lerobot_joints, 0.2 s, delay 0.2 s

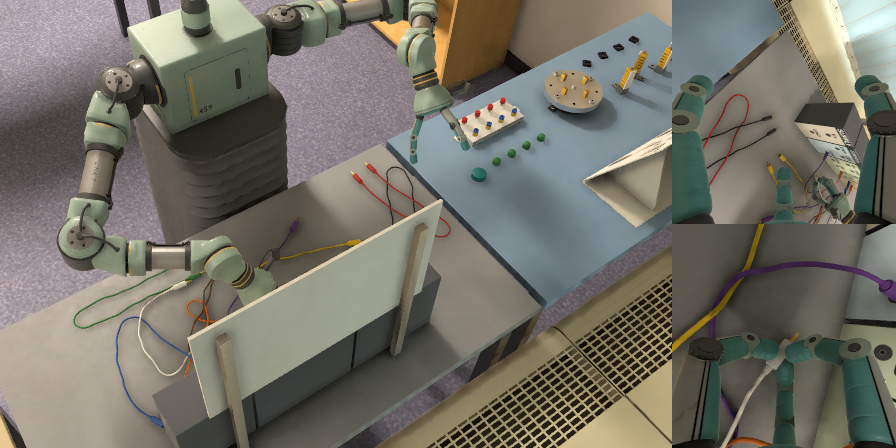R joints 71 43 -89 104 78 -57 94, 558 -110 868, 38 43 -82, 92 -26 28, 9, tips 0 -14 132, 9 5 130, -11 8 132. L joints 83 82 -71 127 87 -75 -115, 509 381 1099, 73 -9 -67, 67 -6 74, 142, tips 0 82 147, 71 -41 147, -71 -41 147. Torso joints 380. Base. Camera 1300 -538 2317, -49 37 -79, 57 82 3
{"right_j1.pos": 71.0, "right_j2.pos": 42.7, "right_j3.pos": -88.8, "right_j4.pos": 104.3, "right_j5.pos": 78.0, "right_j6.pos": -56.6, "right_j7.pos": 93.6, "right_grip.pos": 6, "right_thumb_x.pos": 0.0, "right_thumb_y.pos": -14.3, "right_thumb_z.pos": 131.9, "right_index_x.pos": 8.6, "right_index_y.pos": 5.0, "right_index_z.pos": 130.4, "right_middle_x.pos": -11.2, "right_middle_y.pos": 7.7, "right_middle_z.pos": 132.3, "left_j1.pos": 83.4, "left_j2.pos": 82.0, "left_j3.pos": -70.6, "left_j4.pos": 127.2, "left_j5.pos": 87.0, "left_j6.pos": -75.3, "left_j7.pos": -114.7, "left_grip.pos": 100, "left_thumb_x.pos": 0.0, "left_thumb_y.pos": 82.0, "left_thumb_z.pos": 146.6, "left_index_x.pos": 71.1, "left_index_y.pos": -41.0, "left_index_z.pos": 146.5, "left_middle_x.pos": -71.1, "left_middle_y.pos": -41.0, "left_middle_z.pos": 146.5, "t1.pos": 379.5, "forward.pos": 0.0, "left.pos": 0.0, "turn_left.pos": 0.0}

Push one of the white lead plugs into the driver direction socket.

{"right_j1.pos": 71.5, "right_j2.pos": 42.9, "right_j3.pos": -88.8, "right_j4.pos": 104.7, "right_j5.pos": 78.5, "right_j6.pos": -57.1, "right_j7.pos": 93.7, "right_grip.pos": 0, "right_thumb_x.pos": 0.0, "right_thumb_y.pos": -10.2, "right_thumb_z.pos": 129.5, "right_index_x.pos": 7.3, "right_index_y.pos": 4.3, "right_index_z.pos": 130.0, "right_middle_x.pos": -6.1, "right_middle_y.pos": 1.7, "right_middle_z.pos": 127.3, "left_j1.pos": 83.4, "left_j2.pos": 82.0, "left_j3.pos": -70.6, "left_j4.pos": 127.2, "left_j5.pos": 87.0, "left_j6.pos": -75.3, "left_j7.pos": -114.6, "left_grip.pos": 100, "left_thumb_x.pos": 0.0, "left_thumb_y.pos": 82.0, "left_thumb_z.pos": 146.6, "left_index_x.pos": 71.1, "left_index_y.pos": -41.0, "left_index_z.pos": 146.5, "left_middle_x.pos": -71.1, "left_middle_y.pos": -41.0, "left_middle_z.pos": 146.5, "t1.pos": 379.6, "forward.pos": 0.1, "left.pos": 0.0, "turn_left.pos": 0.0}
